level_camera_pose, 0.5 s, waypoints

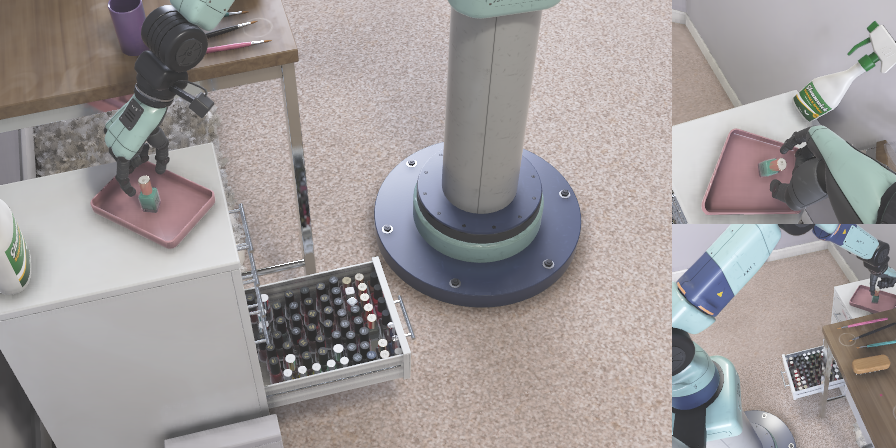R -348 1129 1048, 4 100 9, -79 9 -61, 18, tips 16 27 124, 21 85 126, 5 36 72, -9 33 67, -20 34 63. Camera 1820, -4 77 64, 100 5 0
R413782512504600509421509439018t500500500i500500500m500500500r500500500l500500500

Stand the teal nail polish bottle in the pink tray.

R413778512504600509421509439020t499499500i500503499m500499501l501500500
